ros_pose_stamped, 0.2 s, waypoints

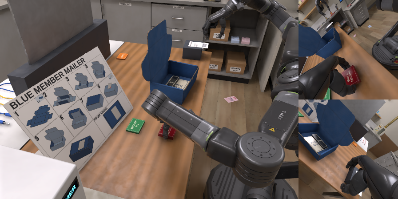R 430 -217 194, 0 0 -100, 94 34 0, 49, tips 15 14 124, 23 79 125, 6 79 125, -10 40 66, -21 39 59. L 398 366 21, 0 0 -100, -16 99 0, 53, tips 15 -12 124, 23 -80 126, 6 -81 125, -10 -41 62, -21 -40 56. Base. Camera 142 959 637, 40 -70 -59, -87 -49 0
right_pose: {position: {x: 0.4295, y: -0.2170, z: 0.1936}, orientation: {x: 0.576, y: 0.817, z: 0.001, w: 0.001}}
right_gripper: {position: 0.0495}
right_thumb: {thumb_x: 0.0152, thumb_y: 0.0144, thumb_z: 0.1243}
right_index: {index_x: 0.0233, index_y: 0.0786, index_z: 0.1251}
right_middle: {middle_x: 0.0063, middle_y: 0.0791, middle_z: 0.1250}
right_ring: {ring_x: -0.0098, ring_y: 0.0399, ring_z: 0.0662}
right_little: {little_x: -0.0211, little_y: 0.0394, little_z: 0.0593}
left_pose: {position: {x: 0.3980, y: 0.3662, z: 0.0212}, orientation: {x: -0.081, y: 0.997, z: 0.000, w: 0.000}}
left_gripper: {position: 0.0534}
left_thumb: {thumb_x: 0.0153, thumb_y: -0.0122, thumb_z: 0.1244}
left_index: {index_x: 0.0233, index_y: -0.0804, index_z: 0.1257}
left_middle: {middle_x: 0.0064, middle_y: -0.0809, middle_z: 0.1254}
left_ring: {ring_x: -0.0097, ring_y: -0.0407, ring_z: 0.0617}
left_little: {little_x: -0.0209, little_y: -0.0401, little_z: 0.0560}
base: {forward: 0.0000, left: 0.0000, turn_left: 0.000}

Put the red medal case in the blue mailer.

right_gripper: {position: 0.0493}
right_thumb: {thumb_x: 0.0153, thumb_y: 0.0143, thumb_z: 0.1243}
right_index: {index_x: 0.0233, index_y: 0.0782, index_z: 0.1251}
right_ring: {ring_x: -0.0099, ring_y: 0.0398, ring_z: 0.0661}
right_little: {little_x: -0.0208, little_y: 0.0394, little_z: 0.0593}
left_pose: {position: {x: 0.3985, y: 0.3667, z: 0.0352}, orientation: {x: -0.081, y: 0.997, z: 0.000, w: 0.001}}
left_gripper: {position: 0.0384}
left_thumb: {thumb_x: 0.0162, thumb_y: -0.0261, thumb_z: 0.1233}
left_index: {index_x: 0.0227, index_y: -0.0728, index_z: 0.1252}
left_middle: {middle_x: 0.0064, middle_y: -0.0733, middle_z: 0.1242}
left_ring: {ring_x: -0.0097, ring_y: -0.0407, ring_z: 0.0588}
left_little: {little_x: -0.0209, little_y: -0.0399, little_z: 0.0547}
base: {forward: 0.0001, left: 0.0002, turn_left: 0.000}
